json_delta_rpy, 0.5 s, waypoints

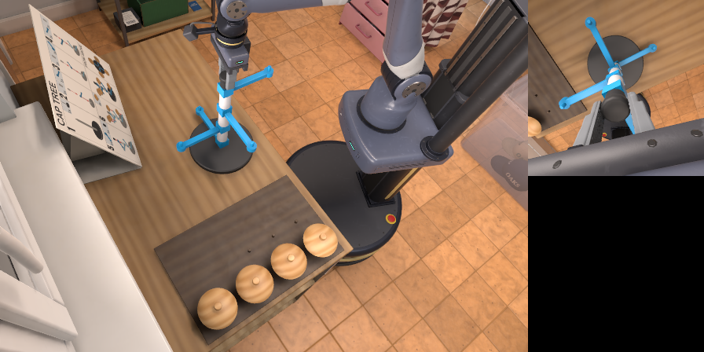R 567 1 303, 1 -1 -100, 22 -97 1, 34. Base. Camera 707 644 1005, -21 -45 -87, -97 20 13

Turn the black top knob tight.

{"arm": {"position": {"x": -0.4, "y": 0.3, "z": -0.7}, "rotation": {"roll": 0.0, "pitch": 0.1, "yaw": 0.7}, "grip": 0.43}}
